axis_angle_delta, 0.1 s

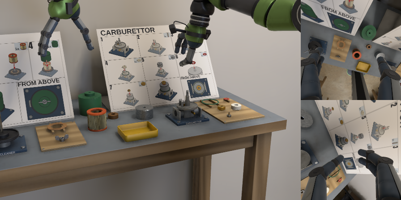R 635 -146 183, 67 -10 -74, 66 -37 65, 34, tips 0 -26 146, 12 26 147, -12 26 147. L 716 221 239, 4 0 -100, 0 -100 0, 126, tips 0 75 145, 12 -74 147, -12 -74 147. Base. Camera -308 627 423, 79 -54 -31, -57 -82 -1

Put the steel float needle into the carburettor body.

right position: -1.2 -4.1 -1.6; rotation: -0.47 -0.03 0.88 25.6; gripper: 2.2; thumb: 0.0 0.5 -0.1; index: 0.0 -0.4 -0.1; middle: 0.0 -0.4 -0.1
base: 0.0 0.0 0.0
